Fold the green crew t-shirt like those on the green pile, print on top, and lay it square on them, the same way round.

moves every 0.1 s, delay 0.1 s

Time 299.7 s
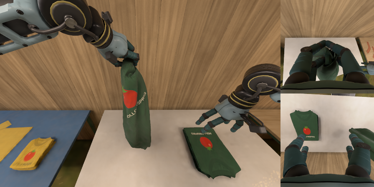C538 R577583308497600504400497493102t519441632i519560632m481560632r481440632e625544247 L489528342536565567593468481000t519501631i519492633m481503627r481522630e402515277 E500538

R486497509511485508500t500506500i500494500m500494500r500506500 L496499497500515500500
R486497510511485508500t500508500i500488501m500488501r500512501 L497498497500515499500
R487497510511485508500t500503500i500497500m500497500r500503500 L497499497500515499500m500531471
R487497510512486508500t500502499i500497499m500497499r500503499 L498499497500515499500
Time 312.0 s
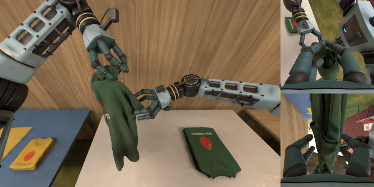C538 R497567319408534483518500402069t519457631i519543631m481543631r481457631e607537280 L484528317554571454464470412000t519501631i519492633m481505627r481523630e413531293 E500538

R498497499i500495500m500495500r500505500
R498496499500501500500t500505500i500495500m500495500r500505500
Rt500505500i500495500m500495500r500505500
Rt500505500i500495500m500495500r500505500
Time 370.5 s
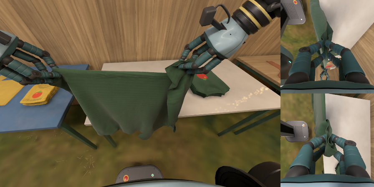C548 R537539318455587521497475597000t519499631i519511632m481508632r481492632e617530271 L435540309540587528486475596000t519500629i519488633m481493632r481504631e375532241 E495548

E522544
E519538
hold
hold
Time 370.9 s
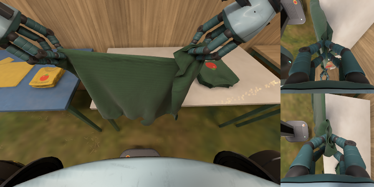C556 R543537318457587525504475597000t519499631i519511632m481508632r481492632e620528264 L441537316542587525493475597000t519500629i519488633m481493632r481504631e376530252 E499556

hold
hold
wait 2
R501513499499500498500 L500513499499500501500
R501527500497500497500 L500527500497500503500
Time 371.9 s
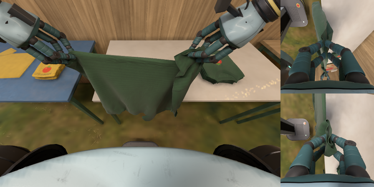C558 R545548318460589522505479598000t519499631i519511632m481508632r481492632e621530263 L442548318539590521496479598000t519500629i519488633m481493632r481504631e375532255 E500558

R501541501495500495500 L499541500496500504500
R501541501495500496500 L500541501496500504500
R501542501495499496500e499504504 L500541501496500504500
R501541502495499495500e498504507 L500541503495500504500
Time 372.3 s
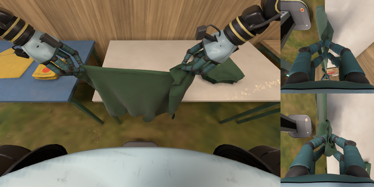C558 R545562319465592516503484599000t519499631i519511632m481508632r481492632e621533264 L442562319535592515497484599000t519500629i519488633m481493632r481505631e375536256 E500558

R500540506495499494500e496503512 L500540506495501505500
R500539510495500493500e493502518 L500539511495501506500e506493516
R500539514495500493500e490501521 L500539514495501507500e508490521
R500539516495500493500e489501522 L500539515495500507500e510489523
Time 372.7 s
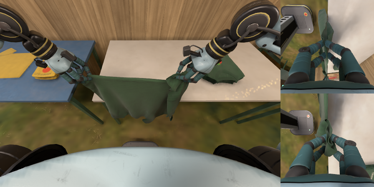C558 R545576321470595509501490600000t519499631i519511632m481508632r481492632e620534268 L442576321530595510499490600000t519500629i519488633m481493632r481505631e376536259 E500558

R500539516495500493500e487502524 L500538515495500507500
R500538516496500493500e486502524 L501538515495500507500
R500536517496499493500 L500536518496500507500
R501533521497499494500 L500533521497500506500
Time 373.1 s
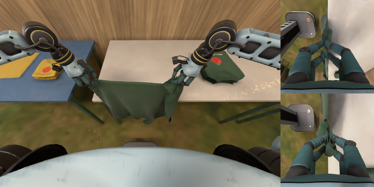C558 R545589326478597503501497600000t519500630i519511632m481508632r481492632e616535275 L442589326522597503500497600000t519500629i519488633m481493632r481505631e379533266 E500558

R501529527 L500528527
R501524532 L500523532
R500521535t500528480 L500520536
R500519537 L500519537
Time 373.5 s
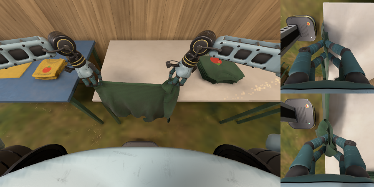C558 R545600334483598500500500600000t519500630i519511632m481508632r481492632e611537283 L442600334517598500500500600000t519500629i519488633m481493632r481505631e384532276 E500558

R500518537 L500519537
R501518537 L500519537
R501519537 L500519537
R501518535e476509521 L500517535
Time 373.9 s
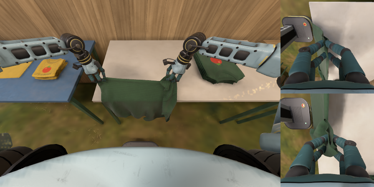C558 R545607346483598499500501600000t518500630i519511632m481508632r481492632e605540290 L442607347517598499500501600000t519500629i519488633m481493632r481505631e391534285 E500558

R500512525e482504514 L500512525
L500505514
L500500504
hold
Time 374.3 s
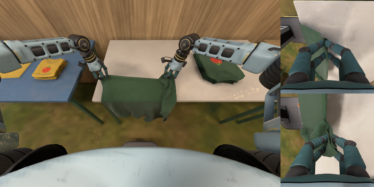C559 R545612355483598499500501600000t518500630i519511632m481508632r481492632e599541295 L442612356517598500500500600000t519500629i519488633m481493632r481505631e396536291 E500558

hold
R501500500
hold
hold
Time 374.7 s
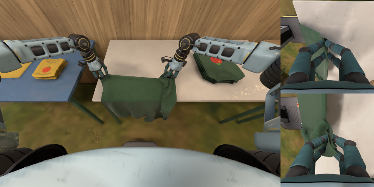C558 R545612356483598500500500600000t518500630i519511632m481508632r481492632e599541295 L442612356517598500500500600000t519500629i519488633m481493632r481505631e397536291 E500558

hold
hold
hold
hold
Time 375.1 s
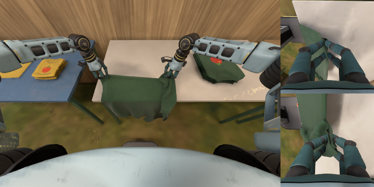C558 R545612356483598500500500600000t518500630i519511632m481508632r481492632e599541295 L442612356517598500500500600000t519500629i519488633m481493632r481505631e396536291 E500558

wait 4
B502500500
B506500500
B513500500
B521500501
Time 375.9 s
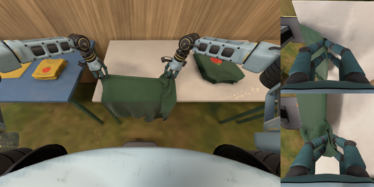C558 R545611356483598500500500600000t518500630i519511632m481508632r481492632e599541296 L442611357517598501500499600000t519500629i519488633m481493632r481505631e397536292 E500558

B529500501
B535500501
B541500500
B546500501
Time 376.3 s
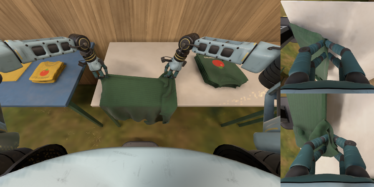C558 R545612357483598500500500600000t518500630i519511632m481508632r481492632e599541296 L442612357517598500500500600000t519500629i519488633m481493632r481505631e397536292 E500558

B550500501
B553500501
B556500501
B557500501
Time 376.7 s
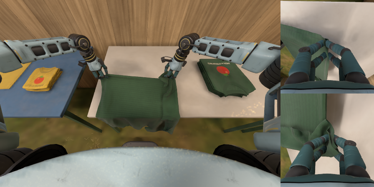C558 R545612356483598500500500600000t518500630i519511632m481508632r481492632e599541295 L442612357517598500500499600000t519500629i519488633m481493632r481505631e397536292 E500558

B558500502
B557500501
B556500501
B553500501
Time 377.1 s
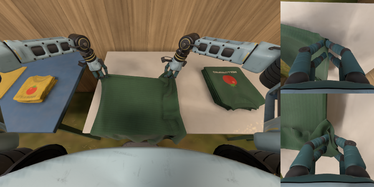C558 R545612356483598500500500600000t518500630i519511632m481508632r481492632e599541295 L442612356517598500500500600000t519500629i519488633m481493632r481505631e397536291 E500558

B550500502
B546500501
B541500501
B535500501
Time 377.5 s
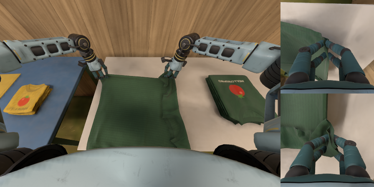C559 R545612356483598500500500600000t518500630i519511632m481508632r481492632e599541294 L442612356517598500500500600000t519500629i519488633m481493632r481505631e396536291 E500558

B528500501
B522500500
B514500500
B507500500
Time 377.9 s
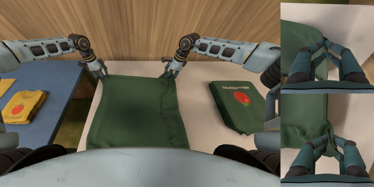C559 R545612355483598500500500600000t518500630i519511632m481508632r481492632e599541294 L442612356517598500500500600000t519500629i519488633m481493632r481505631e396536290 E500558

hold
hold
hold
hold
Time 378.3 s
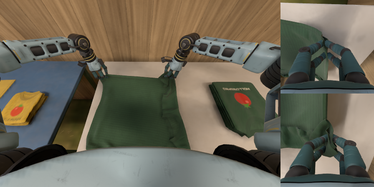C558 R545611356483598500500500600000t518500630i519511632m481508632r481492632e599541295 L442611356517598501500499600000t519500629i519488633m481493632r481505631e396536291 E500558

hold
hold
hold
hold
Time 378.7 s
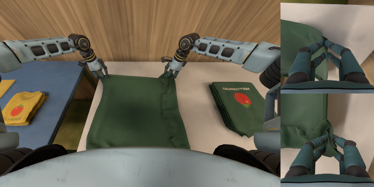C559 R545612356483598500500500600000t518500630i519511632m481508632r481492632e599541295 L442612356517598500500500600000t519500629i519488633m481493632r481505631e397536291 E500558

hold
hold
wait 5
R500499508505500499500 L500502508503500501500
R501500516509501498500 L501504516506500502500
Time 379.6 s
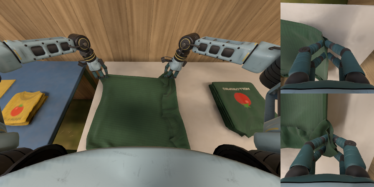C558 R545612356483598500500500600000t518500630i519511632m481508632r481492632e599541295 L442612356517598500500500600000t519500629i519488633m481493632r481505631e397536291 E500558

R501500523512501497500 L501506523508500503500
R501501525513501497500 L501506525509500504500
R501501525514501497500 L501506525509500504500
R501501525515501497500 L501506525510500504500
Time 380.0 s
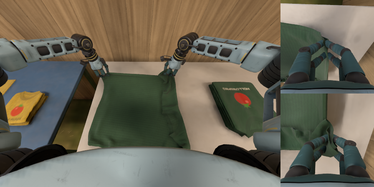C558 R545612364486598513501487599000t518500630i519511632m481508632r481492632e597541296 L442614364514599509500491600000t519500629i519488633m481493632r481505631e400537295 E500558

R501500525515501497500 L501507525510500504500
R502500525514501497500 L500508524509500504500
R501500526514501497500 L500513520
R502502526514501497500 L498519515
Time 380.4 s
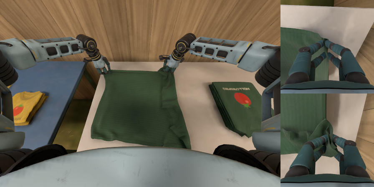C558 R545612372489596527501473596000t518500630i519511632m481508632r481492632e596541297 L443616372510598518501482598000t519500629i519488633m481493632r481504631e403538297 E500558

R502508526511501498500 L498523512502500500500
R503515525508501498500 L498525510
R503522525 L498525510
R504526525 L498525510
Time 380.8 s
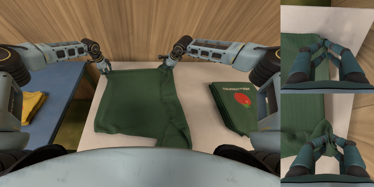C558 R546614381491592539501461592000t518500630i519511632m481508632r481493632e593543299 L442623377509598520501480598000t519500629i519488633m481493632r481504631e407543300 E500558

R505528526 L498525510
R505527524 L498524509
R503519516 L498517506
R502509508
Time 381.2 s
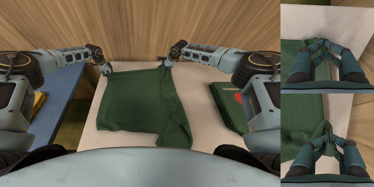C559 R547624390492591540501460592000t518500630i519511632m481508632r481493632e585550303 L442632381510597520501480598000t519500629i519488633m481493632r481504631e412549302 E500558

hold
hold
hold
hold
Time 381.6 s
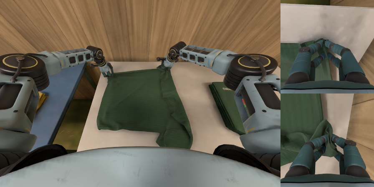C558 R547626393492591541501459591000t518500630i519511632m481508632r481492632e583552304 L442634382510597520501479598000t519500629i519488633m481493632r481504631e413551303 E500558

hold
hold
hold
hold
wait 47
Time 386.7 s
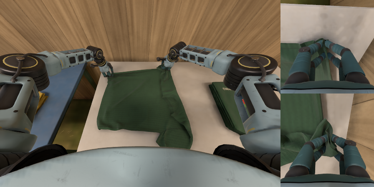C558 R547626393492591541501459591000t518500630i519511632m481508632r481493632e583552304 L442634382509597521501479598000t519500629i519488633m481493632r481504631e413551303 E500558

hold
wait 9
R501504501
R500509503
R499513505
